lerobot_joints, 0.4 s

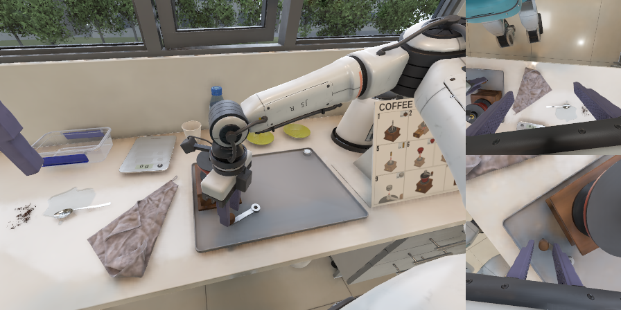R joints 112 35 -115 116 -78 72 37, 392 -136 55, 0 0 -100, 61 -79 0, 40. L joints 139 38 -102 97 130 -104 59, 380 179 331, 0 0 -100, 0 100 0, 128. Torso joints 288. Base. Camera 148 -35 467, 70 -31 -64, -41 -91 0
{"right_j1.pos": 112.3, "right_j2.pos": 35.4, "right_j3.pos": -115.5, "right_j4.pos": 115.7, "right_j5.pos": -78.2, "right_j6.pos": 71.9, "right_j7.pos": 36.8, "right_grip.pos": 31, "left_j1.pos": 139.1, "left_j2.pos": 38.3, "left_j3.pos": -102.2, "left_j4.pos": 96.5, "left_j5.pos": 130.2, "left_j6.pos": -104.5, "left_j7.pos": 59.2, "left_grip.pos": 100, "t1.pos": 287.7, "forward.pos": 0.0, "left.pos": 0.0, "turn_left.pos": 0.0}

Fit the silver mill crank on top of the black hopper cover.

{"right_j1.pos": 110.7, "right_j2.pos": 34.5, "right_j3.pos": -118.3, "right_j4.pos": 115.7, "right_j5.pos": -80.9, "right_j6.pos": 68.6, "right_j7.pos": 37.7, "right_grip.pos": 31, "left_j1.pos": 139.1, "left_j2.pos": 38.3, "left_j3.pos": -102.2, "left_j4.pos": 96.4, "left_j5.pos": 130.3, "left_j6.pos": -104.6, "left_j7.pos": 59.2, "left_grip.pos": 100, "t1.pos": 286.9, "forward.pos": -0.1, "left.pos": 0.0, "turn_left.pos": 0.0}
